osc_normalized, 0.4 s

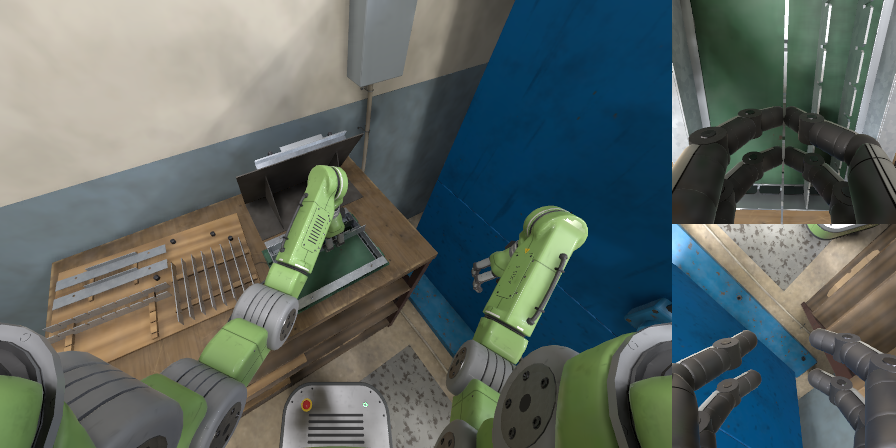R 384 -409 107, 0 0 -100, 22 97 0, 40, tips 18 -28 146, 18 28 147, -18 28 147, -18 -28 147. L 530 26 86, 0 0 -100, 87 49 0, 0, tips 19 5 145, 18 -6 145, -18 -6 145, -18 5 145. Base. Head 0 53. Camera 98 8 760, 60 0 -80, 0 -100 1

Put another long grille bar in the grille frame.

[0.000, 0.000, 0.000, 0.000, 0.000, 0.000, 0.36, 0.000, 0.000, 0.000, 0.000, 0.000, 0.000, 0.000, 0.000, 0.000, 0.000, 0.000, 0.000, 0.005, -0.001, -0.013, 0.000, 0.000, 0.000, 1.00, 0.000, 0.000, 0.000, 0.000, 0.000, 0.000, 0.000, 0.000, 0.000, 0.000, 0.000, 0.000, 0.000, 0.000, 0.000, 0.000, 0.000]
